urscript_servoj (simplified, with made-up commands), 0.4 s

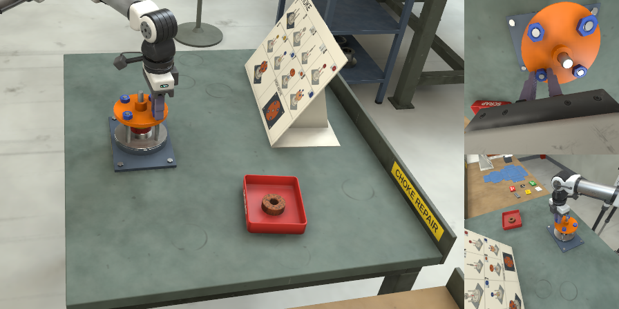R joints -33 99 89 105 81 89 -67, 703 -168 121, 0 0 -100, 9 100 0, 21. Torso joints 657. Base. Camera 323 -1219 896, 39 68 -62, 90 -43 10
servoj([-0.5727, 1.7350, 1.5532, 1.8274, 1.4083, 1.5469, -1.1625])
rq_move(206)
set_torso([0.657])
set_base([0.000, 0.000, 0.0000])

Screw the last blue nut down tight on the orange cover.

servoj([-0.5714, 1.6995, 1.5265, 1.8280, 1.4363, 1.5808, -0.2953])
rq_move(254)
set_base([0.000, 0.000, 0.0002])
